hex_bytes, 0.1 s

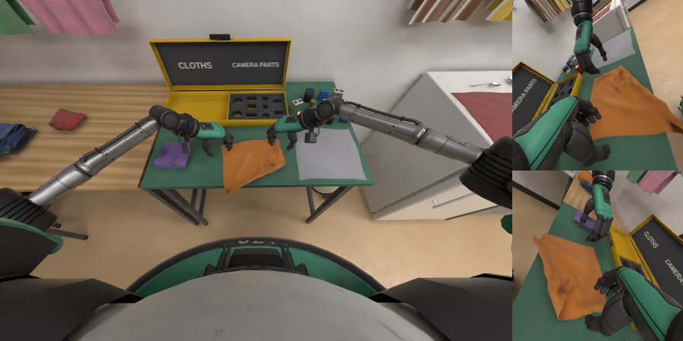R 90 500 399, -3 100 0, -91 -3 42, 48, tips 15 16 124, 21 78 125, 4 78 126, -12 79 122, -28 81 110. L -130 499 371, 1 100 0, -87 1 -50, 48, tips 15 -16 124, 21 -78 126, 4 -78 126, -13 -78 121, -28 -80 109. Base. Head 0 57. Camera 566, 0 87 50, 100 0 0

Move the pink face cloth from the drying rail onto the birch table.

79184F82380080274881480080080080080080080080080080080080080080080079B7B68218008018A8806800800800800800800800800800800800800800800800800800800800800
